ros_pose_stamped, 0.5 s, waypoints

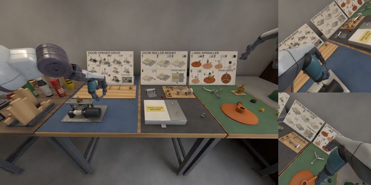R 683 -629 304, 0 0 -100, 100 0 0, 119, tips 21 -14 152, 30 130 154, 6 130 155. L 700 173 125, 3 -3 -100, -90 44 -4, 18, tips 22 -30 153, 23 -81 155, 9 -56 79. Base. Head -5 34. Camera 265 -7 429, 82 -7 -57, -8 -100 0
right_pose: {position: {x: 0.6828, y: -0.6287, z: 0.3038}, orientation: {x: -0.707, y: -0.707, z: 0.000, w: 0.000}}
right_gripper: {position: 0.1190}
right_thumb: {thumb_x: 0.0214, thumb_y: -0.0136, thumb_z: 0.1519}
right_index: {index_x: 0.0299, index_y: 0.1296, index_z: 0.1536}
right_middle: {middle_x: 0.0058, middle_y: 0.1303, middle_z: 0.1545}
left_pose: {position: {x: 0.6999, y: 0.1726, z: 0.1253}, orientation: {x: -0.529, y: 0.848, z: -0.021, w: 0.008}}
left_gripper: {position: 0.0181}
left_thumb: {thumb_x: 0.0218, thumb_y: -0.0301, thumb_z: 0.1531}
left_index: {index_x: 0.0233, index_y: -0.0812, index_z: 0.1549}
left_middle: {middle_x: 0.0089, middle_y: -0.0560, middle_z: 0.0790}
base: {forward: 0.0000, left: 0.0000, turn_left: 0.000}
head: {pan: -0.079, tilt: 0.601}

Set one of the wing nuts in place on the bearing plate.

right_pose: {position: {x: 0.6831, y: -0.6288, z: 0.3042}, orientation: {x: -0.707, y: -0.707, z: 0.000, w: 0.000}}
right_thumb: {thumb_x: 0.0212, thumb_y: -0.0135, thumb_z: 0.1519}
right_middle: {middle_x: 0.0057, middle_y: 0.1302, middle_z: 0.1545}
left_pose: {position: {x: 0.7057, y: 0.2416, z: 0.1242}, orientation: {x: -0.584, y: 0.811, z: -0.015, w: 0.012}}
left_gripper: {position: 0.0029}
left_thumb: {thumb_x: 0.0231, thumb_y: -0.0419, thumb_z: 0.1509}
left_index: {index_x: 0.0248, index_y: -0.0698, index_z: 0.1521}
left_middle: {middle_x: 0.0089, middle_y: -0.0552, middle_z: 0.0797}
base: {forward: 0.0001, left: 0.0001, turn_left: 0.000}
head: {pan: -0.082, tilt: 0.600}
